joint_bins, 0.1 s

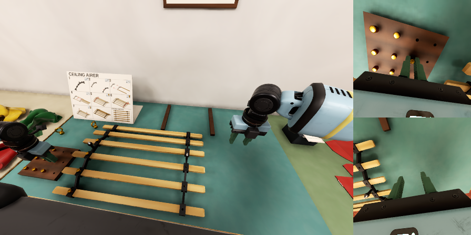R joints 115 43 -96 105 91 -85 61, 486 -201 157, 0 0 -100, 1 -100 0, 44. L joints 103 92 -105 89 92 -65 -1, 351 627 37, 1 -1 -100, 3 -100 1, 11. Torso joints 445. Base. Head 8 44. Camera 173 12 563, 71 10 -69, 14 -99 0

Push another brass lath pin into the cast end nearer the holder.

128 128 128 128 128 128 128 103 130 128 132 131 127 122 131 0 128 128 128 128 128 128
